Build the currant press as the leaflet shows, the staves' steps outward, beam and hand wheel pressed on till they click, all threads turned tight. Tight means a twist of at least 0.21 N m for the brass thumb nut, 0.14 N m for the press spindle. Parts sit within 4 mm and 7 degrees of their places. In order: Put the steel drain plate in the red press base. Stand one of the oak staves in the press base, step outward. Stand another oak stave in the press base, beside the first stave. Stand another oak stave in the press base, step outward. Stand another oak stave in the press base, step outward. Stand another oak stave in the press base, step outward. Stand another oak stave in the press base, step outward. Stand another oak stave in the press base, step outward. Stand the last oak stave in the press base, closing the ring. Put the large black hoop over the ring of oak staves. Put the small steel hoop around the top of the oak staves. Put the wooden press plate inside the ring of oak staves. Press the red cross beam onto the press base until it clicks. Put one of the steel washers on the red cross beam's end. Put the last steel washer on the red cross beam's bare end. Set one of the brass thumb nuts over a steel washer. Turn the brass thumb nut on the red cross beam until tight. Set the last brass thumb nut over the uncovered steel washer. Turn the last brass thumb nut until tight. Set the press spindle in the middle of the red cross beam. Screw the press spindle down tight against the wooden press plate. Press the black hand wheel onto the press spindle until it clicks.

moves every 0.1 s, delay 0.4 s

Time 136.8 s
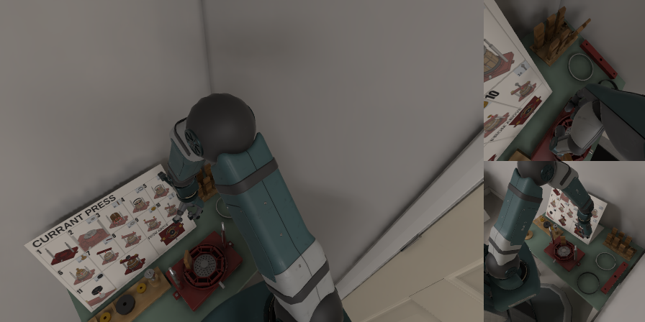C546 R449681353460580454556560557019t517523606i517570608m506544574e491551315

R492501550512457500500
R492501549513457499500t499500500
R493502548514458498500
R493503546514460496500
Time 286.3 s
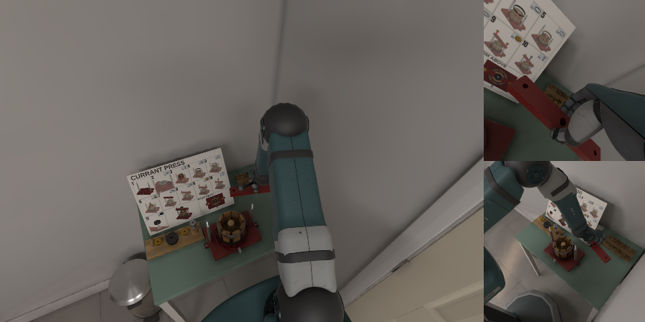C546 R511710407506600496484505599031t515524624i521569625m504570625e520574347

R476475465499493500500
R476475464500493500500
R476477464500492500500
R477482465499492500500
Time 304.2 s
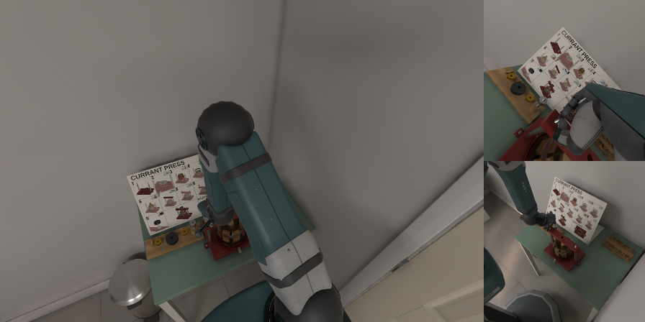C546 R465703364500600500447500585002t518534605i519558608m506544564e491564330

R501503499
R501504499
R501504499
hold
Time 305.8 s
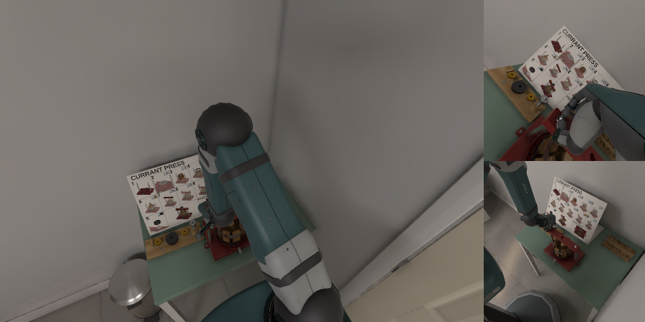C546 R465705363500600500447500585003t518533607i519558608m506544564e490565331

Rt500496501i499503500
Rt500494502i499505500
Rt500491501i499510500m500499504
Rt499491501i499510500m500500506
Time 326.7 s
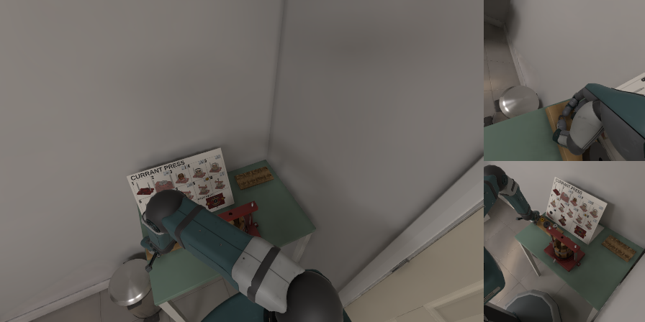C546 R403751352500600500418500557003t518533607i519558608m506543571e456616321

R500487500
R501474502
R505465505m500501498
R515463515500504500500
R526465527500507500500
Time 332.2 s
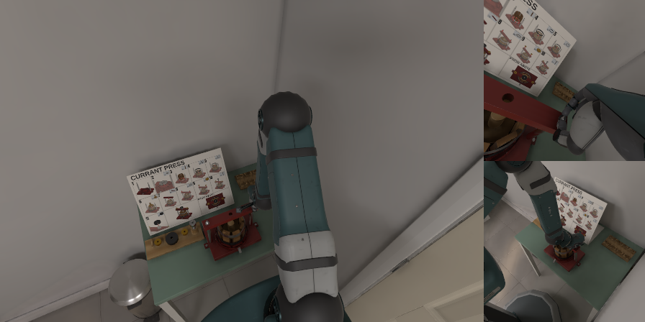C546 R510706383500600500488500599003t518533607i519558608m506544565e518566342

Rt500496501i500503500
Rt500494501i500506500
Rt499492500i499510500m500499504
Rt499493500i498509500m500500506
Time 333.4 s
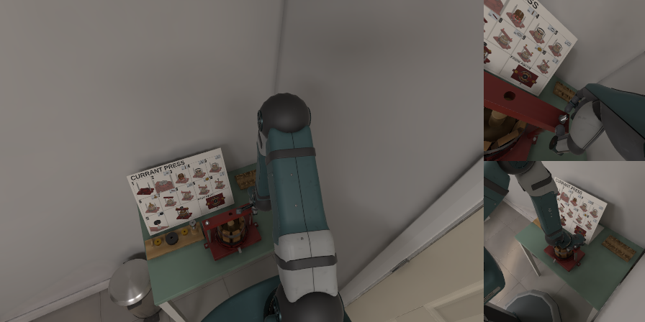C546 R510707383500600500488500599018t517523607i517569607m506543573e518567342

R491485499500495498500t500499501i499502501m500500504
R479486496501489496500
R467491494502483494500m500500501
R466497494502482494500
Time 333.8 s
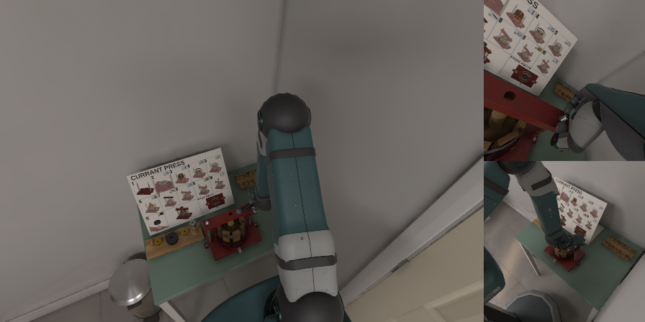C546 R510707383500600500488500599011t517528606i518565607m506544571e518567342

R473499496501486495500
R484500497501492497500
hold
hold
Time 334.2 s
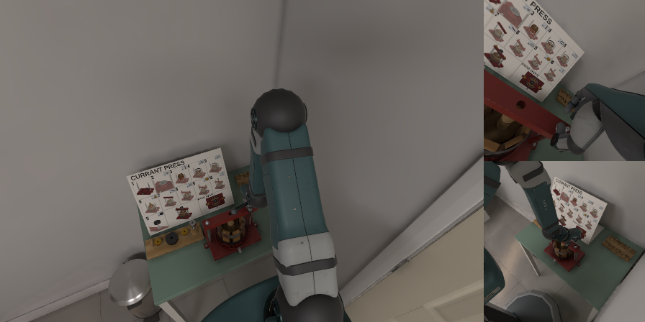C546 R502702382505600502473500596013t517527607i517566608m506543574e514562338

hold
hold
Rt501498503i500504506m500500503
Rt501490512i499515514m499505522
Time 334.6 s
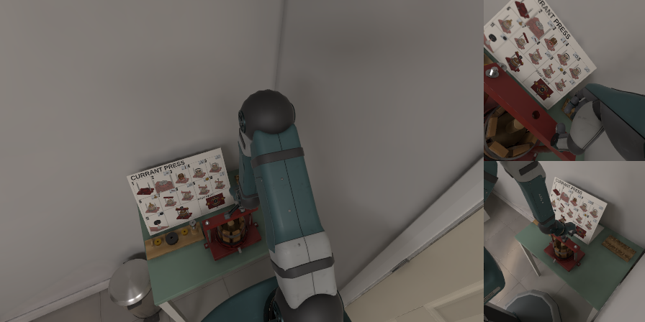C546 R495701381510599505460500592013t517527607i517567608m506543574e509562337

Rt501476517i501530516m498528543
Rt497467513i506532510m498552545
Rt499474506i507522503m499549529
Rt499484500m503533509
Rt499494499i503503499m502516500
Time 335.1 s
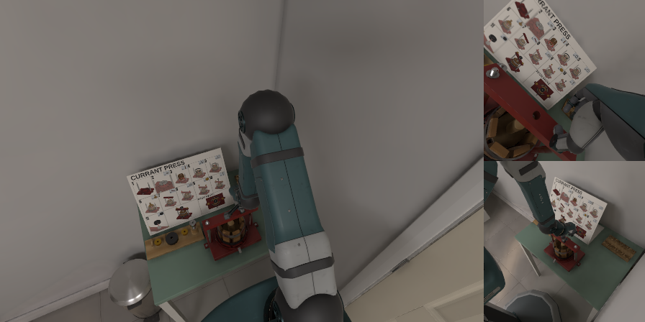C546 R495701381510599505460500592024t518521614i516577619m507544588e509562337

Rt498496499m502511499
Rt499498499
R498499501500500500500
R489494501500497500500
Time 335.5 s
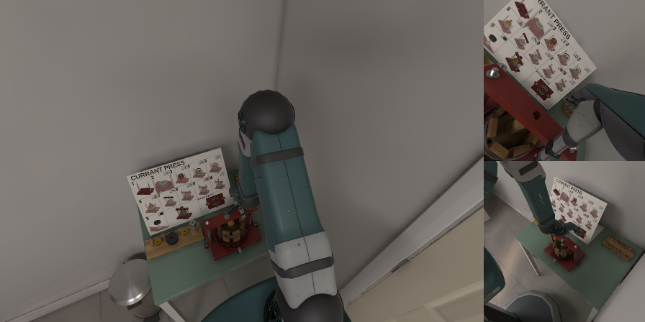C546 R495701381510599505460500592095t517491624i523604625m505597626e509562337

R478489502500495500500t500510501i500495500m500494500
R463491504500492500500t500517501i500489500m500488500
R451495505500489500500t500516501m500488500
R444499504500488500500t499513500m500488500
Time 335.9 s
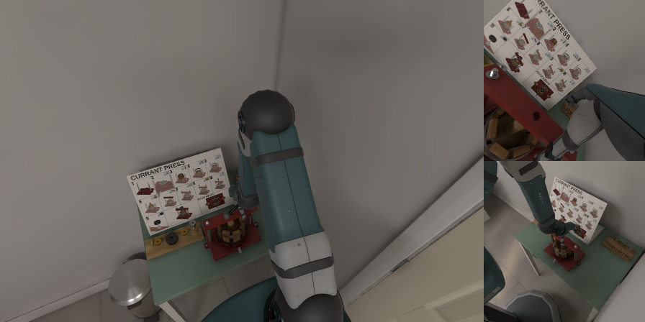C546 R494701381510599504460500592096t516488623i524603625m507606625e509562337

R442500501500488500500t499514500i500493499m500488500
R443501497500488500500t500513500i500488500m500488500
R443501492500489500500t500506500i500488500m500488500
R444501487500489501500t500503500i500489500m500495500
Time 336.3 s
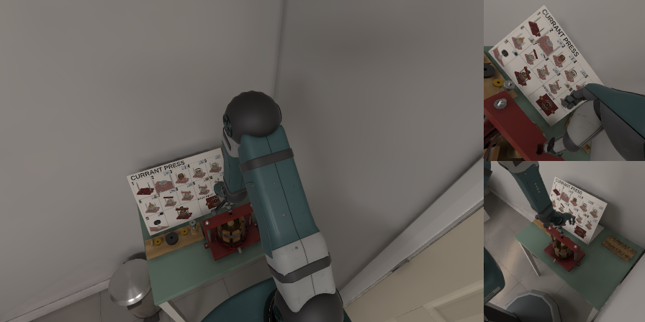C546 R478698383509599506448500586074t516504624i524592626m506594625e503561333

R446504482500489501500t500502500i500495500m500495500
R451514480500489500500t500499500i500499500m500499500
R458526482500491500500t500504500i500499500m500496500
R471540487500494501500t500501500m500499500
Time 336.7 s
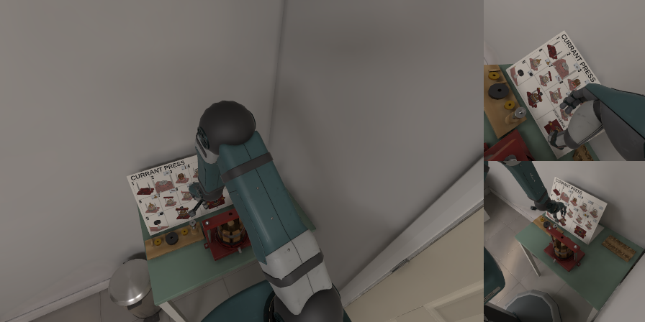C546 R455698382508599507435500576049t515516624i524580625m506580625e492564331

R484550492500497501500t500505499i500496499m500497499
R494555496t500499500i500499500m500499500
R498554498t500499500
R500548499
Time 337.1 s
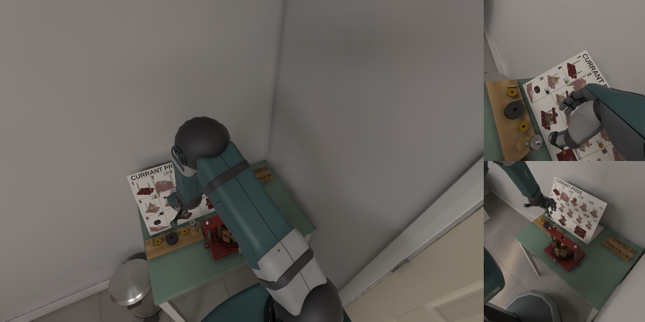C546 R436706375507599508424500566044t515518624i524577625m506577625e480570328

R500538500
R500522500
hold
hold
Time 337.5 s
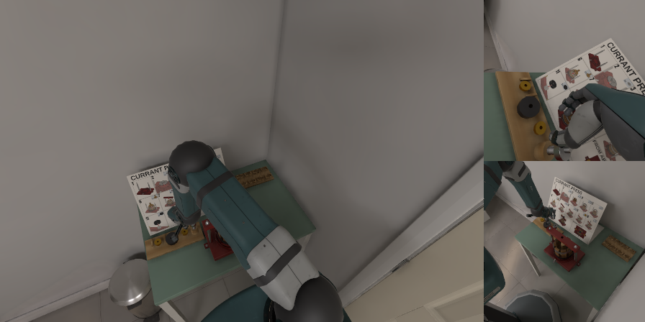C546 R433729373507599508423500564042t515519624i524575625m506575625e472589333

hold
hold
hold
hold
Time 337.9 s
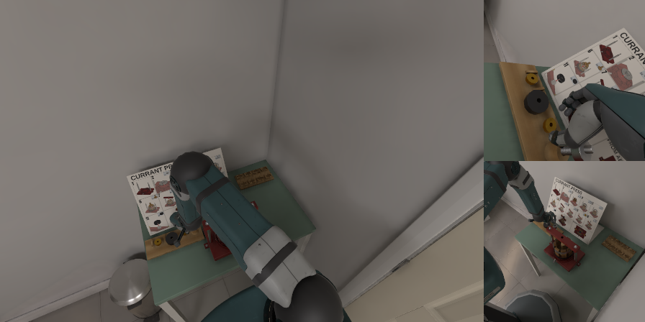C546 R433736373507599508423500564042t515518624i524575625m506575625e471599335

R501511500
R501522501
R501524501
R500518501
R500510500
hold
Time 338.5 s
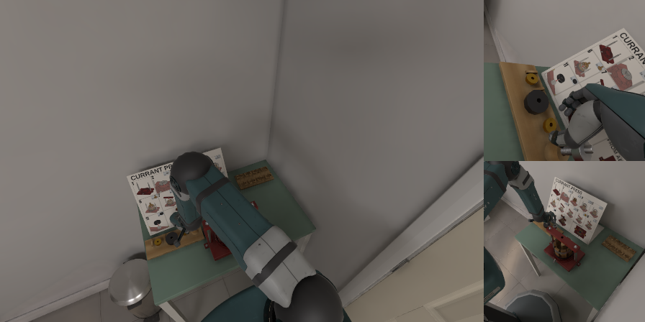C546 R433738374507599508423500564042t515518624i524575625m506575625e470600336

hold
Rt500505500i500494500m500494500
Rt500511500i500488500m500488500
Rt500511500i500488500m500488500
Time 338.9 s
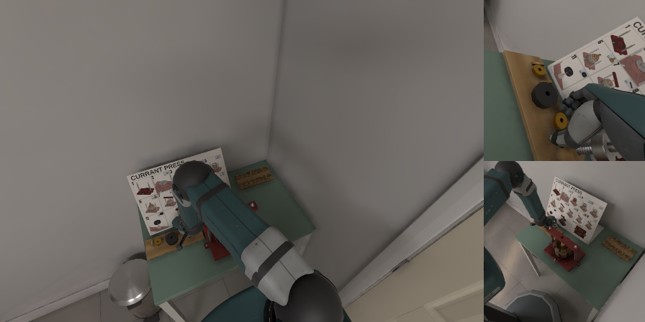C546 R433746374507599508424500564042t515518624i524575625m506575625e470608337

Rt500511500i500489500m500489500
Rt500501500i500499500m500499500
R501501500t501505498i499497498m500498498
Rt501512496i499495498m500496497
Rt502516496i499492498m500493497
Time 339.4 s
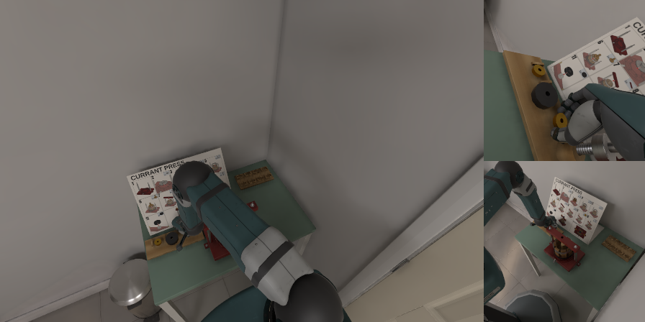C546 R433746374507599508424500564025t515526624i524566626m506566626e470608336

hold
Ri499491498m499492497
hold
Rt501515496
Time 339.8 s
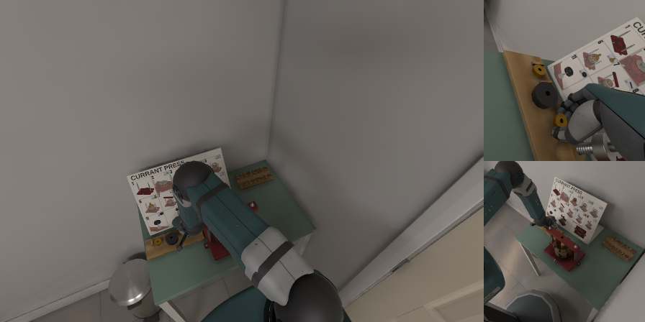C546 R434746374507599508424500564023t515527624i524565625m506564625e470608337

hold
R500498500
R500485500
R500469501
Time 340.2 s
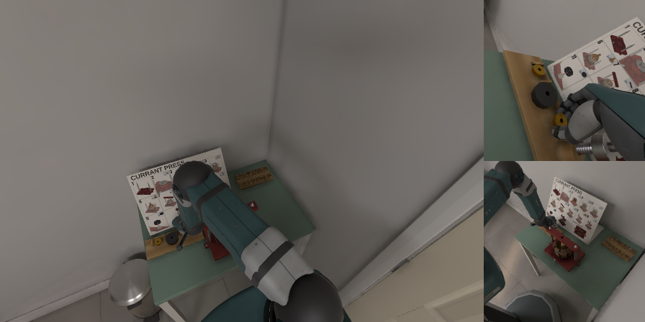C546 R433746374507599508424500564021t515528624i524564626m506563625e470608337

R501455500
R502448499
R506446498500501500500
R512447496
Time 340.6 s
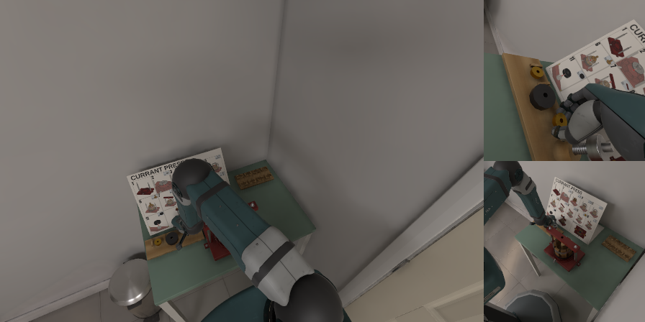C546 R434742374507599508424500564021t515528624i525564626m506563625e470606336

R521451493499502500500
R529455490499503499500
R536462488499504500500
R541467486500505500500
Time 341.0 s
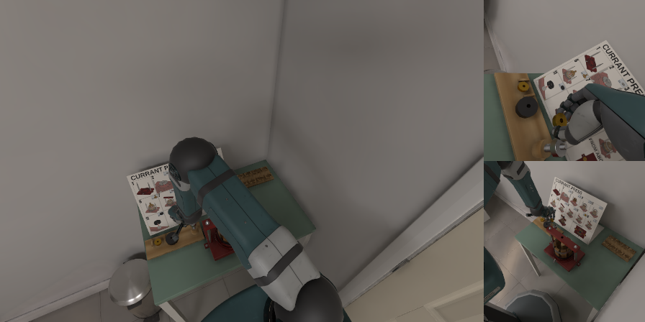C546 R435720373506599509424499565021t515528624i525564626m506563625e474587333

R543470485500506500500
R542474486499506500500
R534486489499505499500
R523498493500503499500t502515496i498491497m500494498
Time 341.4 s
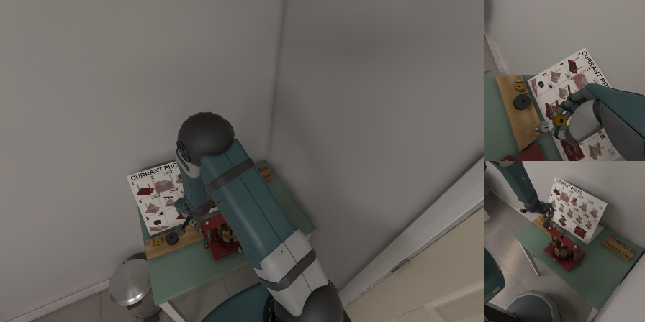C546 R448703368507599508427500569021t515528624i525564626m506563625e482567327

R512506498500502499500
R504508500
hold
hold
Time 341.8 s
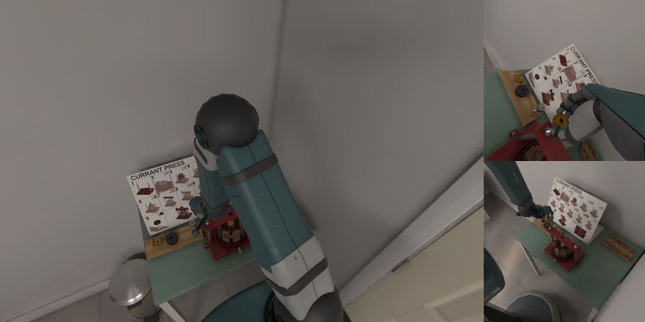C546 R462694363508599507433500574021t515528624i525564626m506563625e492556323

hold
hold
R500500501
hold
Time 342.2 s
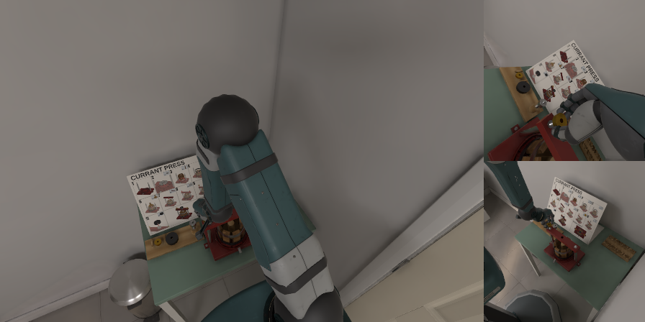C546 R465696362508599507433500575021t515528624i524564626m506563625e493557324

R501500500500500500500
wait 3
R499503500499503501500
R499507501498504502500
R500510501498503502500
